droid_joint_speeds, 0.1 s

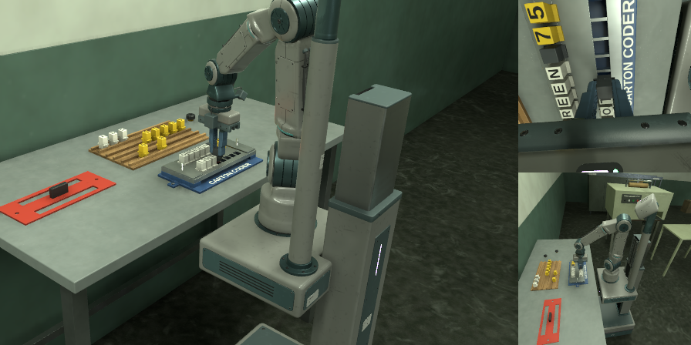R joints 55 -13 43 141 12 49 -111, 322 -30 72, 1 0 -100, -100 -1 -1, 19. Torso joints 430. Base. Camera -621 1141 723, 51 -75 -43, -81 -59 7

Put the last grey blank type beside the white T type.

[0.01, 0.07, 0.03, 0.03, -0.04, -0.09, 0.04, 0.92, 0.000, 0.000, 0.000, 0.00]
